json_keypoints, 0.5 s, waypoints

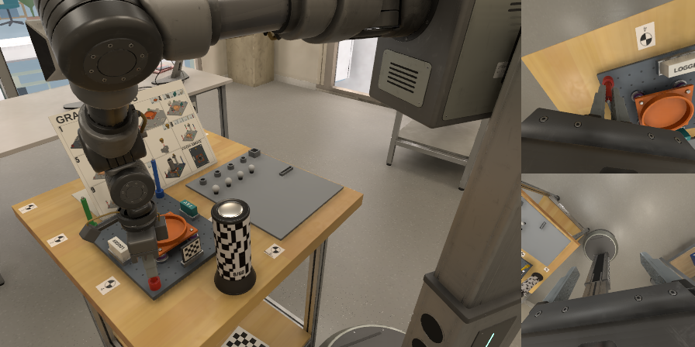R 330 -202 489, 0 0 -100, 0 -100 0, 110. L 116 649 71, 0 0 -100, 100 -2 0, 11. Base. Camera -428 604 601, 80 -28 -53, -34 -94 -1
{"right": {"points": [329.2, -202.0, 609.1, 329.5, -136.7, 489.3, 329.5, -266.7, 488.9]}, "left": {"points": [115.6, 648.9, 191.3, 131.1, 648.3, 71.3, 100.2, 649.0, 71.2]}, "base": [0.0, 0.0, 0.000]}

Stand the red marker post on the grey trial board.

{"right": {"points": [329.3, -201.8, 609.1, 329.8, -136.5, 489.2, 329.8, -266.5, 488.9]}, "left": {"points": [115.4, 649.1, 178.7, 125.5, 648.6, 58.7, 105.5, 649.1, 58.7]}, "base": [0.0, 0.1, 0.000]}
